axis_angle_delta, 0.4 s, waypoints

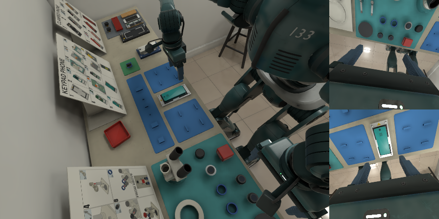R 355 -190 160, 0 1 -100, 1 -100 -1, 80. L 330 298 230, 0 0 -100, 0 -100 0, 110. Base. Camera 516 289 665, -8 -54 -84, -92 37 -15

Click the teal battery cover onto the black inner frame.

done
